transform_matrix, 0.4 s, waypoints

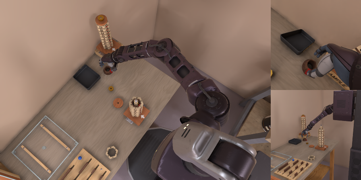R 603 -197 53, -3 19 -98, 99 15 0, 53, tips 12 6 104, 20 73 105, 5 72 105, -9 34 56, -18 33 50. Base. Camera 173 79 1083, 20 -25 -95, -79 -62 0
matrix: -0.150 0.988 -0.032 0.603 0.969 0.153 0.192 -0.197 0.195 -0.003 -0.981 0.053; gripper: 0.053; thumb: 0.012 0.006 0.104; index: 0.020 0.073 0.105; middle: 0.005 0.072 0.105; ring: -0.009 0.034 0.056; little: -0.018 0.033 0.050
base: 0.000 0.000 0.000

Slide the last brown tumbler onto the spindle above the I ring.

matrix: -0.151 0.988 -0.028 0.605 0.970 0.153 0.187 -0.198 0.189 0.001 -0.982 0.025; gripper: 0.044; thumb: 0.012 0.011 0.104; index: 0.020 0.068 0.105; middle: 0.005 0.067 0.105; little: -0.018 0.033 0.049
